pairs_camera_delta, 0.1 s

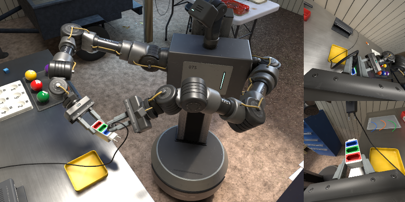R -211 100 940, 71 70 -1, -57 57 -59, 41. L -129 83 798, -88 41 24, -35 -90 26, 13. Camera 1696, 0 -72 -69

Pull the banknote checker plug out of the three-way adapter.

R: position x=-19 y=-8 z=+16 rotation rx=-0.1 ry=-7.5 rz=-6.5 grip=-10 | L: position x=+2 y=+1 z=-5 rotation rx=+6.1 ry=-2.8 rz=+0.0 grip=-13
